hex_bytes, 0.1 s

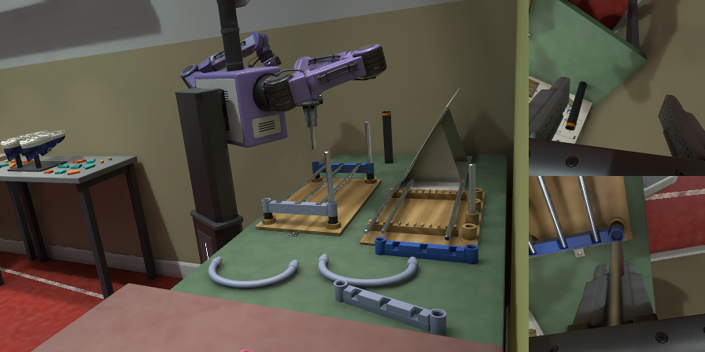R 145 311 1772, 0 100 -1, -89 0 46, 16. L 56 171 2084, 39 92 -1, 3 0 100, 94. Base. Camera 543, -3 27 96, 99 12 0

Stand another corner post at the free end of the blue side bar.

7FD7FC88F800800800FFF800800800800800800000800800800
